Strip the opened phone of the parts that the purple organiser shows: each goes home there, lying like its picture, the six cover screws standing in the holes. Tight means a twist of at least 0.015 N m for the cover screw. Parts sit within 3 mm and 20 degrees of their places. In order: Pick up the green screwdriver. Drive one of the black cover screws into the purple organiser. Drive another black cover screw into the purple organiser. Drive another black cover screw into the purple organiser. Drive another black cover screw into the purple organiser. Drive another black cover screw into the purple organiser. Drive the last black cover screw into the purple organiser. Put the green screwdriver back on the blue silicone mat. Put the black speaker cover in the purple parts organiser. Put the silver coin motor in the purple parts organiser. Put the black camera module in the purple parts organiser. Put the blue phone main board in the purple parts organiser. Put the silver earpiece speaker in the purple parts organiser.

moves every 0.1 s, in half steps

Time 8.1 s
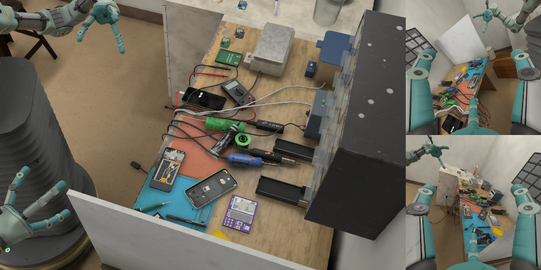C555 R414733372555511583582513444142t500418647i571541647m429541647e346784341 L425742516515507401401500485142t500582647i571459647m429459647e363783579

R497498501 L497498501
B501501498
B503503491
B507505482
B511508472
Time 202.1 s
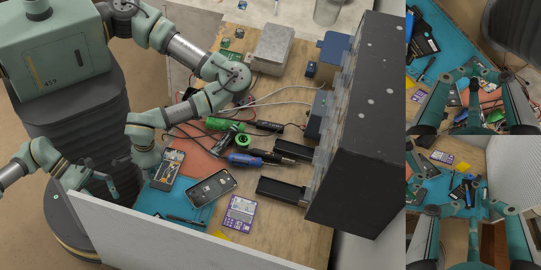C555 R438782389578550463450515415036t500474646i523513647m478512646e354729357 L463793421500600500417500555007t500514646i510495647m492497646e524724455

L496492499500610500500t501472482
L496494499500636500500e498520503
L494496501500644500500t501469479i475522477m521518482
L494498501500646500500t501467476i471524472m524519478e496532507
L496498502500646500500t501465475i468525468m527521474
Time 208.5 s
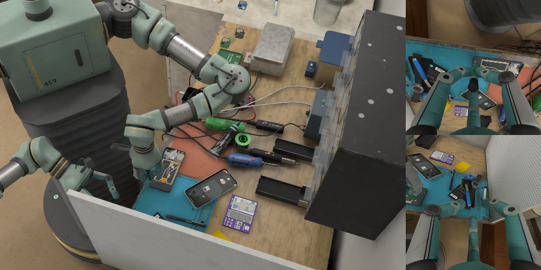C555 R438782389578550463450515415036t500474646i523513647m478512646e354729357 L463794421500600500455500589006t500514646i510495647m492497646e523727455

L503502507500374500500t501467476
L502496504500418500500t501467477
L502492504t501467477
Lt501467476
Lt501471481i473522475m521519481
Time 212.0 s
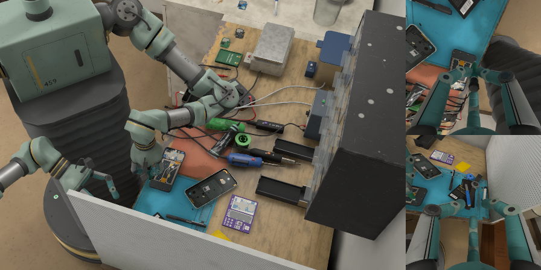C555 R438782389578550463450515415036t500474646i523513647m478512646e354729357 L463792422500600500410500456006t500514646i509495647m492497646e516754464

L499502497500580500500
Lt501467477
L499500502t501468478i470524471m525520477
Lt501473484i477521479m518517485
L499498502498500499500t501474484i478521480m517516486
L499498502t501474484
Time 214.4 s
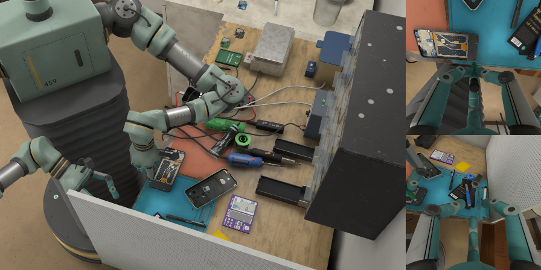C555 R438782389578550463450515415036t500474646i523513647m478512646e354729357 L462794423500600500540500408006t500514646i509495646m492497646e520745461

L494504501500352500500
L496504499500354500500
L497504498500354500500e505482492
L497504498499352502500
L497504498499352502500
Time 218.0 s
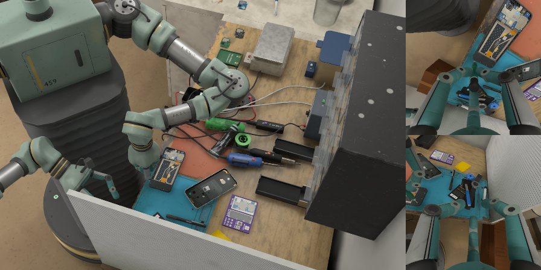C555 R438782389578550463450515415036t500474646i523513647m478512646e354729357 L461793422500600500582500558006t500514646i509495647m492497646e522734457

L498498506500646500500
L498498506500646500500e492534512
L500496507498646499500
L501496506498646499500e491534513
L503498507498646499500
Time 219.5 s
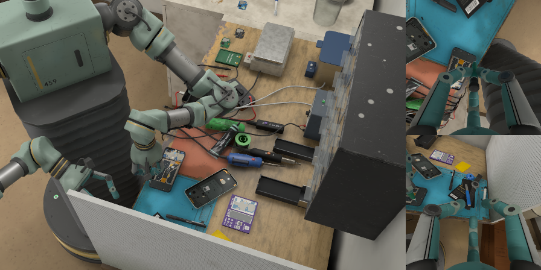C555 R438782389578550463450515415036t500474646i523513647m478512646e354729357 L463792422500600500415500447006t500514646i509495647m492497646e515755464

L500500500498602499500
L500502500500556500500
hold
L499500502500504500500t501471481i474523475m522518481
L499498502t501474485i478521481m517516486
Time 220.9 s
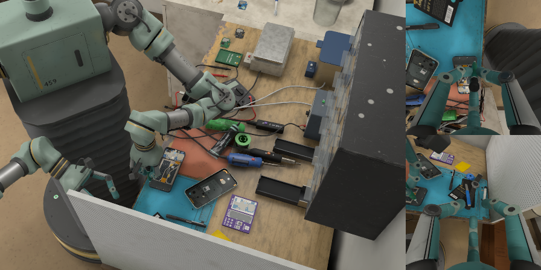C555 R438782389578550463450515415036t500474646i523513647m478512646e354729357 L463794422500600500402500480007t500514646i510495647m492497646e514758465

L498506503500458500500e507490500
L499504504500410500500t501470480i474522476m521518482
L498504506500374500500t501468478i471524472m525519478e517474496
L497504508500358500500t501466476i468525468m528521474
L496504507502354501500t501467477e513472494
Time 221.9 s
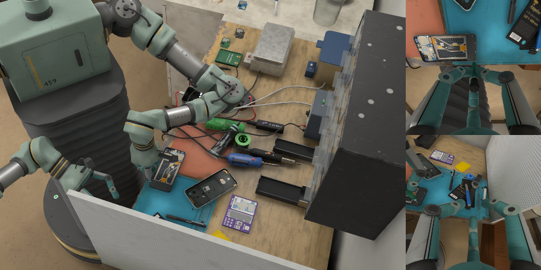C555 R438782389578550463450515415036t500474646i523513647m478512646e354729357 L462794423500600499530499404006t500514646i510496647m492497646e520745461

L494504501502352501500
L496504499502352501500
L497504498500352500500e505478489
L497504498500352500500
L497504498500352500500
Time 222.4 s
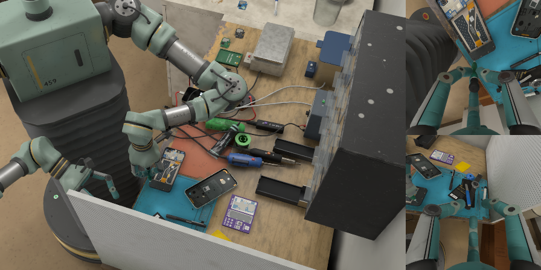C555 R438782389578550463450515415036t500474646i523513647m478512646e354729357 L462794422500600500598500480006t500514646i510495647m492497646e521739458

L498504499500352500500e503482492
L499504497500354500500
L501504498499354502500
L501504498499352502500e505482496
L503504499499352502500t501467477
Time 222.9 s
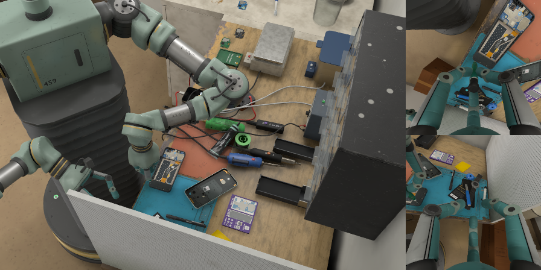C555 R438782389578550463450515415036t500474646i523513647m478512646e354729357 L462794421500600500565500576006t500514646i510495647m492497646e522733456

L503504499500352500500
L504504501500352500500e504484498
L504504501500352500500
L505504503499352502500
L504504505500352500500e506486502
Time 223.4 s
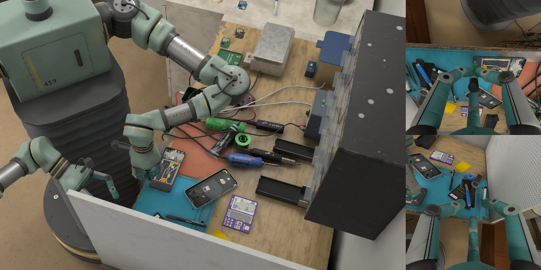C555 R438782389578550463450515415036t500474646i523513647m478512646e354729357 L462794421500600500464500593006t500514646i510495647m492497646e523728455

L506504506500358500500
L503498507500396500500
L502492504500442500500
hold
Lt501471481i473523474m522519480
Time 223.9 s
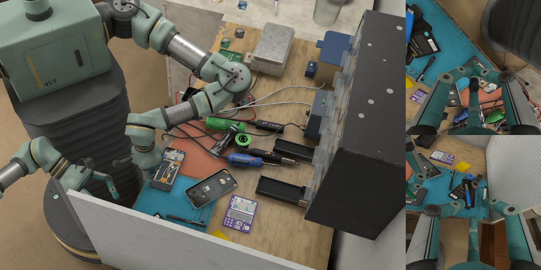C555 R438782389578550463450515415036t500474646i523513647m478512646e354729357 L463793421500600500414500551006t500514646i510495647m492497646e524725455

Lt501475485i478521480m517517486
Lt501475485
L499496502t501474485
Lt501472482m518516485
Lt501471481
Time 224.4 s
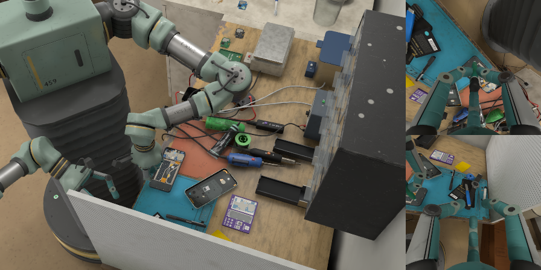C555 R438782389578550463450515415036t500474646i523513647m478512646e354729357 L463793421500600500414500551007t500514646i510496647m492497646e524725455

L497496501500522500500
L497494501500566500500t501472482
L494494501500610500500e498520503
L494494501500636500500
L493496503500644500500t501469479i474522476m521518481
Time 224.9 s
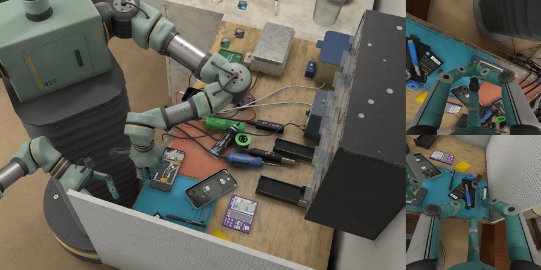C555 R438782389578550463450515415036t500474646i523513647m478512646e354729357 L463793421500600500440500580007t500514646i510496647m492497646e523727455

L494496501500646500500t501467477i471523472m525520477e495526504
L493498503500646500500t501466475i468524468m528521473
L493498503500646500500t501467477
L495498504500646500500t501467477e494530506
L497498505500646500500t501467477
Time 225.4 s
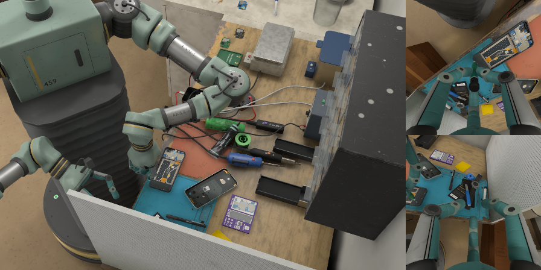C555 R438782389578550463450515415036t500474646i523513647m478512646e354729357 L462792421500600500551500586006t500514646i509496647m492497646e522732456

L497498505500646500500
L498498506500644500500e493530510
L498498506500644500500
L500498507498646499500
L500498507498646499500e492534512
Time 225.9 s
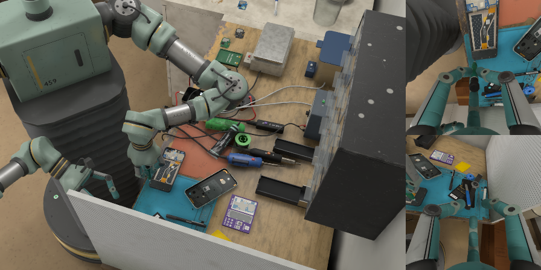C555 R438782389578550463450515415036t500474646i523513647m478512646e354729357 L461792422500600500600500498006t500514646i509496647m492497646e521738458

L500498507500646500500
L501498506500646500500
L502498504500646500500e490534512
L503498502498646499500
L503498502500646500500e486540515
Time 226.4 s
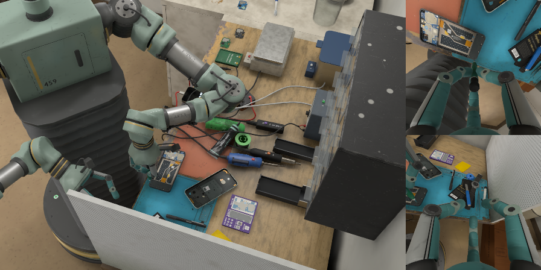C555 R438782389578550463450515415036t500474646i523513647m478512646e354729357 L462792423500600500555500417006t500514646i509496647m492497646e520745461

L503498502500646500500
L504498501500646500500e484540514
L503498499498646499500
L503498499498646499500e480540509
L501496498498646499500
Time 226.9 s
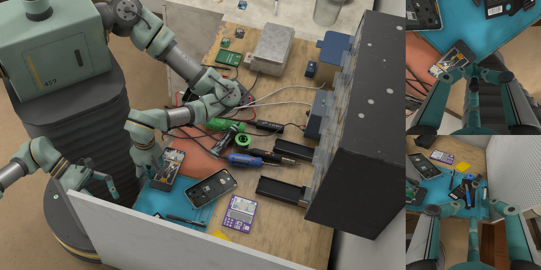C555 R438782389578550463450515415036t500474646i523513647m478512646e354729357 L463793423500600500444500417006t500514646i509496647m492497646e517752463

L501496498500646500500e474542507
L499498497500624500500
L500502500500580500500
L500504500
Lt501468478i470524470m526520476
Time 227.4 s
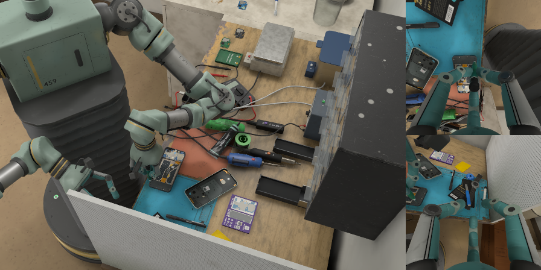C555 R438782389578550463450515415036t500474646i523513647m478512646e354729357 L463793422500600500402500479006t500514646i509496647m492497646e513759465

Lt501473484i477521479m519517484
Lt501474484i478521480m517516485
Lt501474484
Lt501472482m518516485
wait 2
Le505490496
L497500501
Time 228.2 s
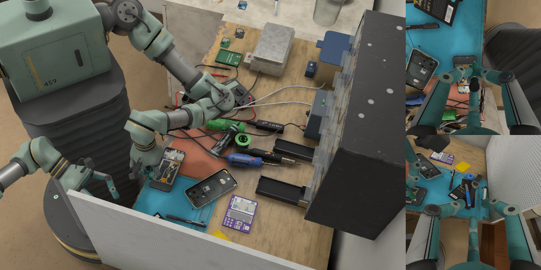C555 R438782389578550463450515415036t500474646i523513647m478512646e354729357 L463793422500600500402500480007t500514646i510496647m492497646e513759465

L497504501
L499508502500492500500e503496499
L498504503500452500500e510486499
L499504504500406500500t501471482i476521478m520517483
L498504506500370500500t501469479i473523474m523519479
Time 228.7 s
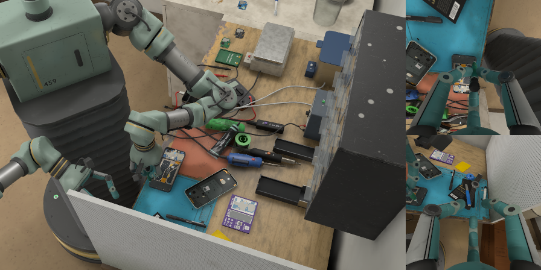C555 R438782389578550463450515415036t500474646i523513647m478512646e354729357 L463794422500600500409500459006t500514646i510496647m492497646e515755464

L498504506500358500500t501467477i470524470m526520476e518470495
L497504508502354501500t501467476i468524468m528521473
L496504507502352501500t501467476m527521474e512474493
L497502505500352500500t501467477e512472493
L495502504500352500500
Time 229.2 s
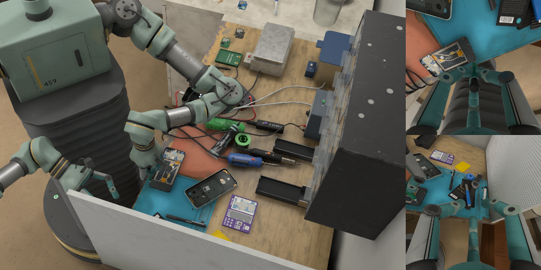C555 R438782389578550463450515415036t500474646i523513647m478512646e354729357 L463794423500600500490500401006t500514646i509496646m492497646e519748462

L495504504500352500500
L494502501500352500500e508474488
L494502501502352501500
L496504499500352500500
L496504499500352500500e507478490
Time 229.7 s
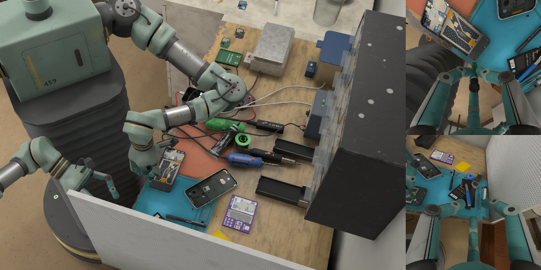C555 R438782389578550463450515415036t500474646i523513647m478512646e354729357 L462794423500600500582500443006t500514646i509496646m492497646e521741460

L497504501500352500500
L498504499500354500500
L499502497500352500500e507478493
L499502497499352502500
L498504499499352502500
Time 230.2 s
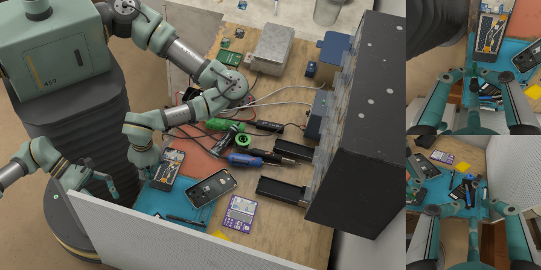C555 R438782389578550463450515415036t500474646i523513647m478512646e354729357 L462794422501600500594499535006t500514646i509496646m492497646e522735457

L501504498500352500500e505484496
L503504499502352501500
L503504499500352500500
L503504502500352500500
L503504502500354500500e506482499
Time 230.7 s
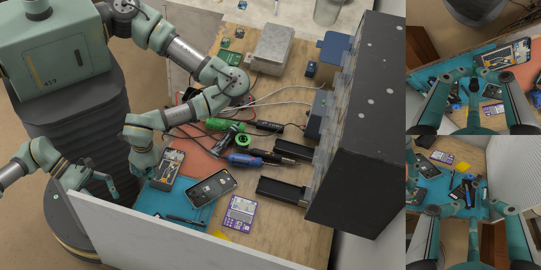C555 R438782389578550463450515415036t500474646i523513647m478512646e354729357 L462794421500600500515500599006t500514646i509496646m492497646e522730455

L505504503499354502500
L505504503500352500500e507490504
L504502505500360500500
L502496504500400500500
L501492503500446500500
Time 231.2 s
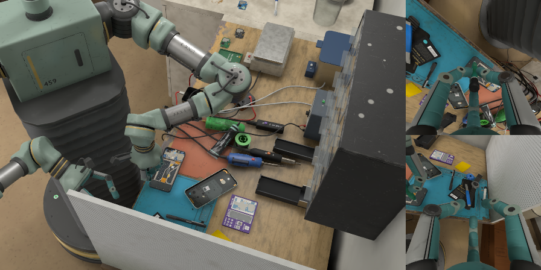C555 R438782389578550463450515415036t500474646i523513647m478512646e354729357 L463794421500600500418500557006t500514646i509496646m492497646e523726455

L501490503
L498492503t501471481i474522476m522518481
Lt501474485i478521481m518516486
Lt501474484
Lt501474484m518516485
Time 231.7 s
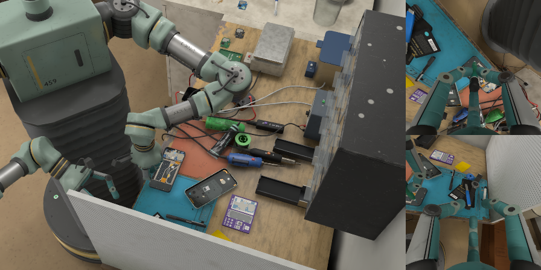C555 R438782389578550463450515415036t500474646i523513647m478512646e354729357 L463793422500600500414500551007t500514646i510496647m492497646e524724455

L499498502500508500500t501470480
L499496502500548500500
L497494501500592500500t501471481e497512501
L496494499500628500500t501472482
L494494501500642500500t501471481i476521478m520517483e495528504
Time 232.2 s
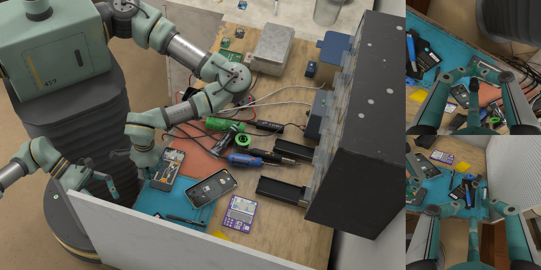C555 R438782389578550463450515415036t500474646i523513647m478512646e354729357 L463792421500600500442500581007t500514646i510495647m492497646e523726455

L494496501500646500500t501468478i473523474m523519479
L493496503500646500500t501466475i470524470m527521475
L495498504500646500500t501466476i468524468m528521473
L495498504500646500500t501467476e496530507
L497498505500646500500t501467476
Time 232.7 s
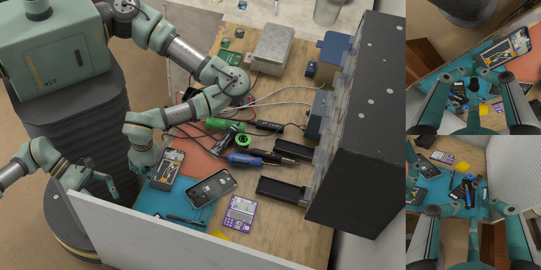C555 R438782389578550463450515415036t500474646i523513647m478512646e354729357 L462792422500600500533500594006t500514646i510495647m492497646e522731456

L497498505500646500500
L498498506500646500500e495532511
L498498506500646500500
L498498506500646500500
L499498504500646500500e495530511
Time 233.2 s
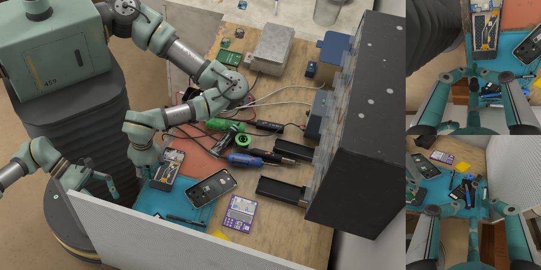C555 R438782389578550463450515415036t500474646i523513647m478512646e354729357 L462792422500600500600500506006t500514646i509495647m492497646e521737458

L501498506500646500500
L501498506500646500500e493536515
L502498504500646500500
L502498504500646500500e489540514
L503498502500646500500
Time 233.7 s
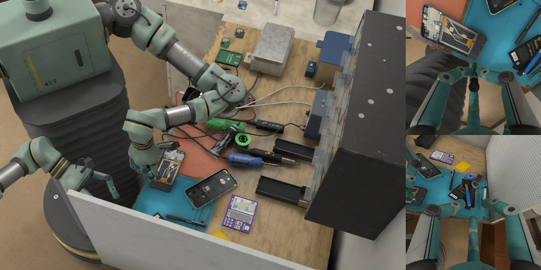C555 R438782389578550463450515415036t500474646i523513647m478512646e354729357 L462792423500600500553500415006t500514646i509495647m492497646e520744460

L503498502500644500500
L503496499500646500500e485538512
L503498499500646500500
L501498498499646502500
L501498498500646500500e480542509
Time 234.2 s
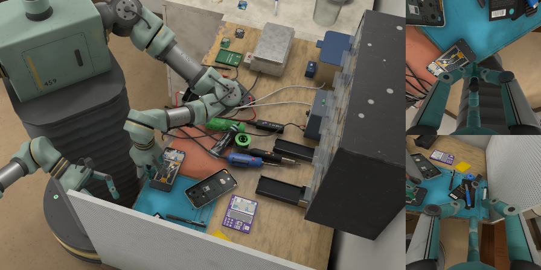C555 R438782389578550463450515415036t500474646i523513647m478512646e354729357 L463792423500600500461500408006t500514646i509495647m492497646e517751463

L501498498500646500500
L499498497498638499500
L500500500500598500500
L499502502
L499502502500516500500
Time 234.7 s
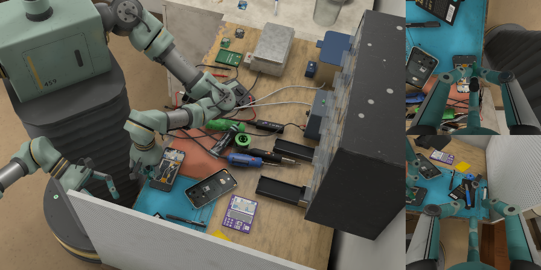C555 R438782389578550463450515415036t500474646i523513647m478512646e354729357 L463793422500600500402500479006t500514646i509495647m492497646e513758464

Lt501471482i474522476m522518481
Lt501474484i478520480m518516485
Lt501474484
Lt501473484
Lt501472482
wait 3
L499500502e503494499
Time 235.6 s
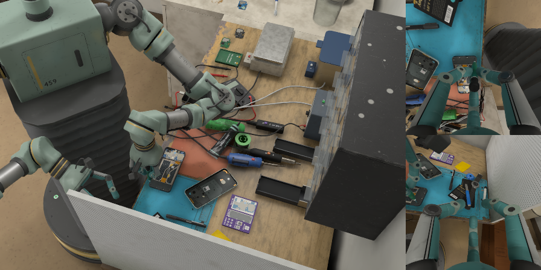C555 R438782389578550463450515415036t500474646i523513647m478512646e354729357 L463793422500600500402500480007t500514646i510495647m492497646e513758464

L499504502e504494501
L499506502500492500500e505494503
L499506502500452500500e509490501
L499504504500406500500t501471481i476521478m520517483
L498504506500370500500t501469479i473523474m523519479e518472498
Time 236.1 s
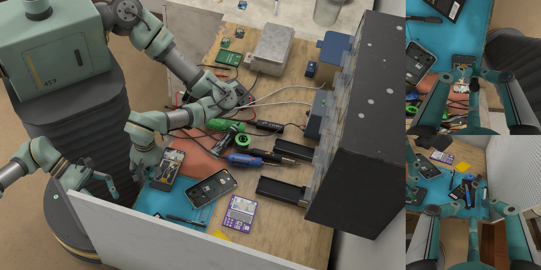C555 R438782389578550463450515415036t500474646i523513647m478512646e354729357 L463794422500600500409500459006t500514646i510496647m492497646e515755464

L497502508500356500500t501467477i470524470m526521475
L496504507500354500500t501467476i468524468m528521473e515472495
L497504505500352500500t501467477e514472493
L497502505500352500500t501467477
L495502504500352500500e511474490
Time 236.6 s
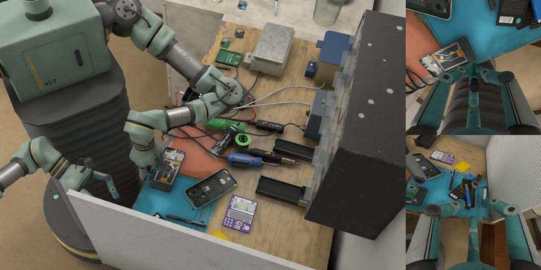C555 R438782389578550463450515415036t500474646i523513647m478512646e354729357 L463794423500600500490500401006t500514646i509496646m492497646e519748462

L495502504500352500500
L493504503502352501500
L494502501502352501500e507474490
L496502499502354501500
L496502499500354500500
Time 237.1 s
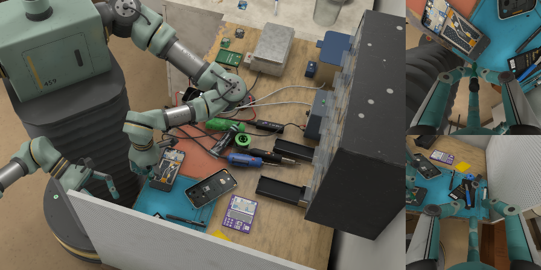C555 R438782389578550463450515415036t500474646i523513647m478512646e354729357 L462794423500600500582500443006t500514646i509496646m492497646e521741460

L497504498500352500500e505478489
L497504498500352500500
L497504498500352500500e503486492
L499502497500352500500
L501502498500352500500
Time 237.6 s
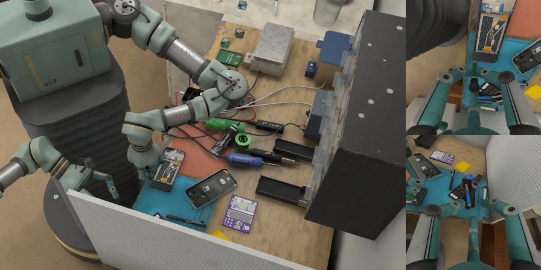C555 R438782389578550463450515415036t500474646i523513647m478512646e354729357 L461794422500600500594500534006t500514646i509496646m492497646e522735457

L501502498500352500500e506478494
L503504499499352502500
L503504499499352502500
L504502501499352502500e504484501
L503502502500352500500
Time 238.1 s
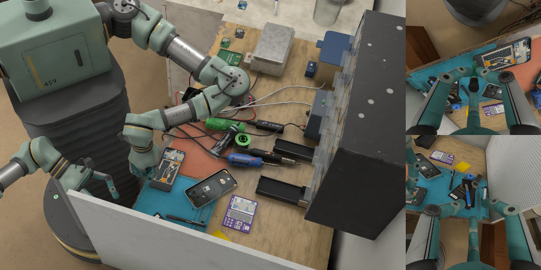C555 R438782389578550463450515415036t500474646i523513647m478512646e354729357 L462794421500600500515500599006t500514646i509496646m492497646e523729455

L503504502500352500500
L505504503500352500500e503484499
L504502505500360500500
L504496505500400500500
L501490503
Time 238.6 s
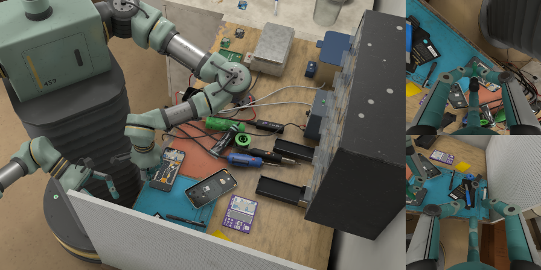C555 R438782389578550463450515415036t500474646i523513647m478512646e354729357 L463794421500600500418500557006t500514646i509496647m492497646e523725455

L499486502
L499484502t501471481i474522476m522519481
L499484502t501474484i478520481m517517485
L499484502t501474484
Lt501474484
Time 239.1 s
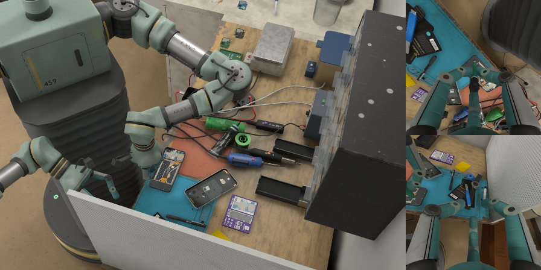C555 R438782389578550463450515415036t500474646i523513647m478512646e354729357 L463791421500600500414500551007t500514646i510496647m492497646e524722454

Lt501472483
L499496502
hold
Lt501472482
hold
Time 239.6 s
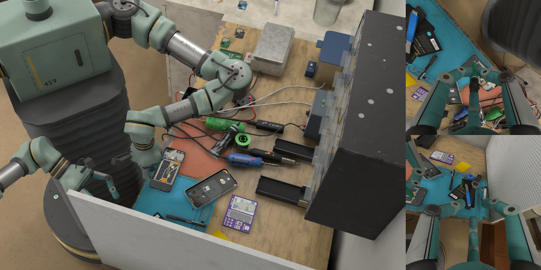C555 R438782389578550463450515415036t500474646i523513647m478512646e354729357 L463791421500600500414500551007t500514646i510496647m492497646e524722454

hold
hold
hold
hold
L504474498500546500500e506496506
